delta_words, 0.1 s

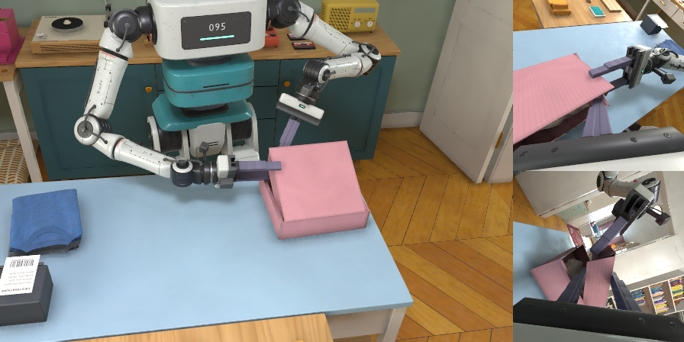R 92 907 1151, 99 4 15, 11 -88 -47, 55. L 107 892 1209, -37 81 -47, -93 -31 19, 0. Base. Camera 1788, 3 62 78, 100 -4 0

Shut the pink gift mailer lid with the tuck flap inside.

R away 4 ccw 1 close 4 L right 1 down 2 near 3 tipaway 0 open 4 B500500500
